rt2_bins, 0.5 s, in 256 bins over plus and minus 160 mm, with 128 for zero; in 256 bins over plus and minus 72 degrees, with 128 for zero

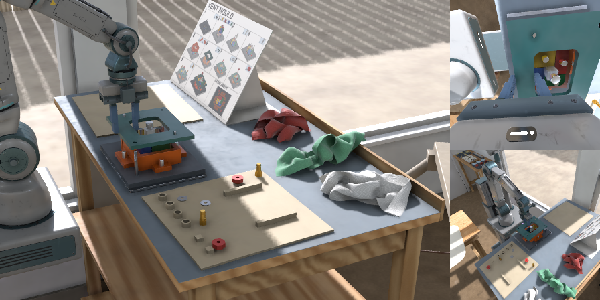R 344 46 966, -1 -1 -100, 100 -1 -1, 40. Base. Camera -124 -1539 1674, 38 82 -43, 91 -42 0

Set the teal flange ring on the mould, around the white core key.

0 129 129 112 128 127 128 185 128 128 128
